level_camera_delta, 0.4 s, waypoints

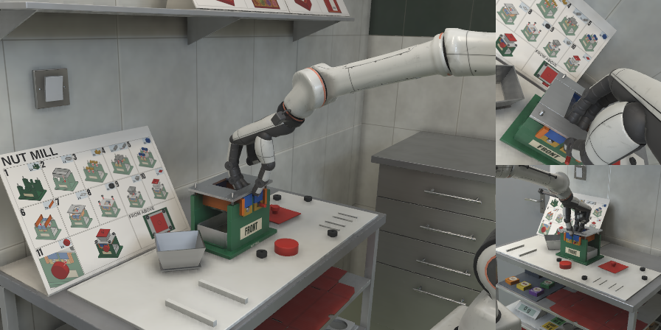R 9 370 1137, -6 100 6, -81 -8 58, 23, tips 22 44 176, 34 88 178, 9 88 178, -14 61 79, -31 59 72. Base. Camera 530, 0 27 96, 100 -2 0

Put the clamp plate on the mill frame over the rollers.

R500503499500500501497t500499500i500500500m500500500r500500500l501499501 B500500500
